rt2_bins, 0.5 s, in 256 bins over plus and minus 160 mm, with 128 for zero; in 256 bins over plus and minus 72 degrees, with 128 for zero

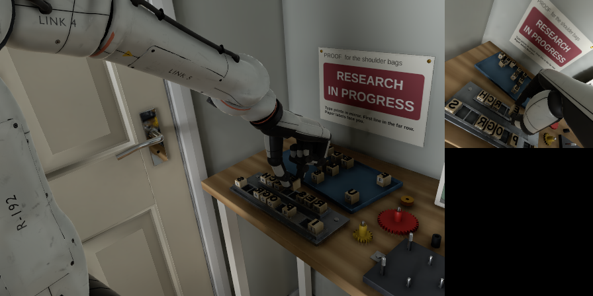R 551 -158 67, -1 0 -100, 84 -54 -1, 8, tips 22 46 176, 23 86 178, 9 64 89, -15 61 80, -31 60 72. Camera -93 -308 494, 80 39 -45, 36 -92 -15

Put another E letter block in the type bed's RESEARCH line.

0 128 128 113 128 128 126 255 128 128 128 128 128 128 128 128 128 128 128 128 128 128 128
